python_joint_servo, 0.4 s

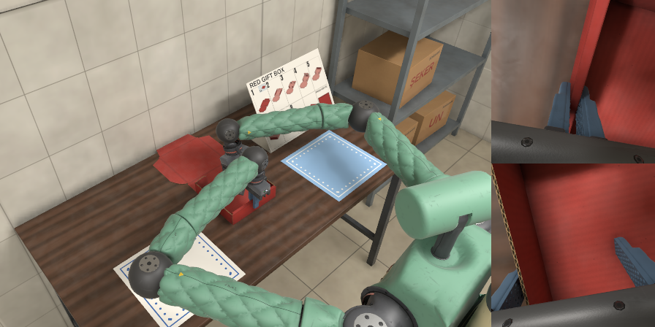R joints 93 27 -93 86 -72 99 -118, 805 -57 20, -32 -1 -95, 4 100 -3, 95. L joints 93 32 -89 113 93 -92 -12, 674 10 37, 0 0 -100, 100 -4 0, 9. Torso joints 457. Base. Camera -81 777 1214, 53 -51 -68, -70 -72 0
right.servo_j([1.627, 0.477, -1.618, 1.495, -1.258, 1.731, -2.063])
right.gripper.move(0.095)
left.servo_j([1.626, 0.557, -1.545, 1.967, 1.626, -1.604, -0.202])
left.gripper.move(0.009)
torso.move(0.457)
base.move(0.000, 0.000, 0.000)

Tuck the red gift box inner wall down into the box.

right.servo_j([1.690, 0.501, -1.599, 1.530, -1.225, 1.735, -2.043])
right.gripper.move(0.070)
left.servo_j([1.631, 0.559, -1.555, 1.973, 1.625, -1.596, -0.197])
left.gripper.move(0.006)
torso.move(0.459)
